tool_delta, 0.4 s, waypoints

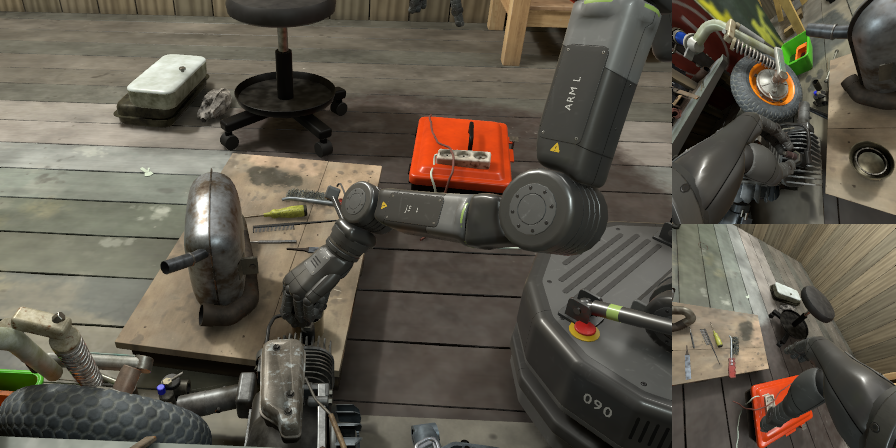R 198 363 1231, 0 100 0, -65 0 76, 96, tips 15 -12 123, 21 106 124, 4 106 125, -13 107 122, -28 104 102. L -45 723 760, 0 100 1, 90 -1 43, 14, tips 15 -32 124, 24 -61 125, 7 -61 125, -10 -40 66, -22 -40 59. Camera 965, 0 58 82, 100 0 0

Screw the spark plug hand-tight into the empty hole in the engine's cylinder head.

R500500500 L503502501501499422501t500500500i500500500m500499500r500501499l500500500
